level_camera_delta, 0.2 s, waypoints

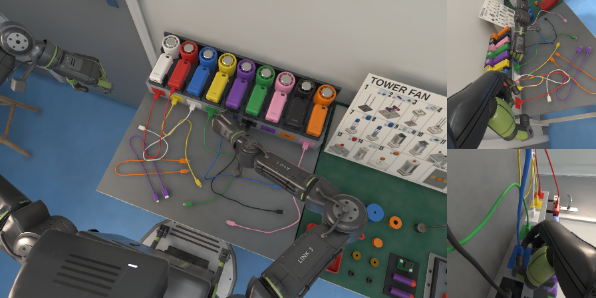R 25 918 415, 23 63 74, -95 -3 32, 5, tips 18 32 107, 18 59 109, 7 45 63, -10 43 55, -22 42 50. L -351 728 410, 0 100 0, -100 0 8, 25, tips 16 -19 107, 16 -75 108, 7 -44 74, -10 -40 66, -21 -39 59. Base. Camera 951, 1 95 32, 100 -1 0

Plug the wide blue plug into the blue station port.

R502500500501500504495t500515491i504482488m500500500r500500500l501500501 L500500500500500500501t500500500i500501500m500500500r500501499l500500500 B500500500
